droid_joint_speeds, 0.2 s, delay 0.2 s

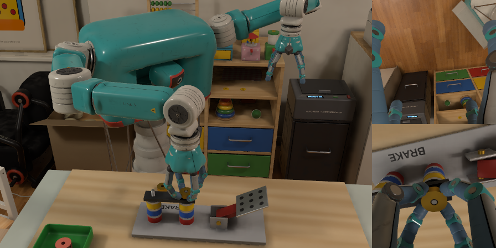R joints 97 41 -76 58 97 -94 42, 608 -206 106, 0 0 -100, 100 -7 0, 22, tips 0 -18 123, 18 0 123, 0 18 123, -18 0 123. L joints 92 91 -60 126 -65 97 -31, 353 322 182, 0 0 -100, 0 -100 0, 126, tips 0 73 123, 73 0 123, 0 -73 123, -73 0 123. Torso joints 300. Camera 1215 -562 684, -75 44 -50, 52 86 -2

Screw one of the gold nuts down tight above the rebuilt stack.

[0.01, 0.00, -0.05, 0.01, 0.04, 0.02, 2.10, 0.94, 0.000, 0.008, -0.005, -0.012, 0.000, -0.010, -0.003, -0.006, -0.009, 0.010, 0.000, -0.010, -0.01, 0.01, -0.01, 0.01, -0.01, -0.01, -0.01, 0.00, 0.000, 0.000, 0.000, 0.000, 0.000, 0.000, 0.000, 0.000, 0.000, 0.000, 0.000, 0.000, 0.004]
